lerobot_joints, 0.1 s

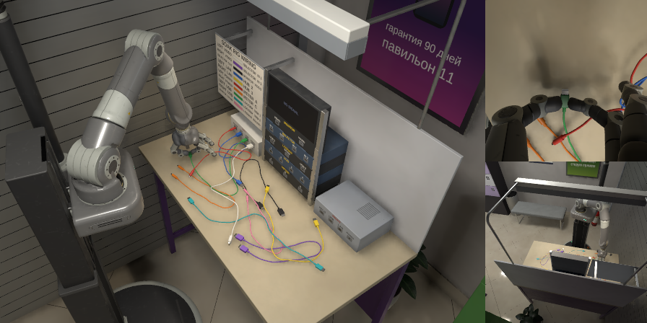R joints -49 56 0 106 11 5 44, 423 432 37, 13 19 -97, 98 -15 11, 8, tips 0 -19 158, 30 102 173, 0 13 160, -30 102 173. Torso joints 951. Camera 146 -994 1338, 25 68 -69, 94 -35 0
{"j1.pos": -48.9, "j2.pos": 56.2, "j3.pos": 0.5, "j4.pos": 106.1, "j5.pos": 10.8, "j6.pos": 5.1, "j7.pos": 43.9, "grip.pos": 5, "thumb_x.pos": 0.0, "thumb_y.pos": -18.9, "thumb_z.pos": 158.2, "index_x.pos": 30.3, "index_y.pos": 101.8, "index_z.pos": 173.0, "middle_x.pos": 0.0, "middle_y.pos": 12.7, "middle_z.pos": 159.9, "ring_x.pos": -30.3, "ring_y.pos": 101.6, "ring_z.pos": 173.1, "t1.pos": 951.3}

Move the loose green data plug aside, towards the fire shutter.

{"j1.pos": -49.1, "j2.pos": 57.8, "j3.pos": 2.2, "j4.pos": 102.4, "j5.pos": 6.8, "j6.pos": 7.9, "j7.pos": 39.5, "grip.pos": 0, "thumb_x.pos": 0.0, "thumb_y.pos": -10.9, "thumb_z.pos": 154.0, "index_x.pos": 30.3, "index_y.pos": 97.7, "index_z.pos": 174.8, "middle_x.pos": 0.0, "middle_y.pos": 0.8, "middle_z.pos": 153.8, "ring_x.pos": -30.3, "ring_y.pos": 96.6, "ring_z.pos": 175.1, "t1.pos": 951.3}
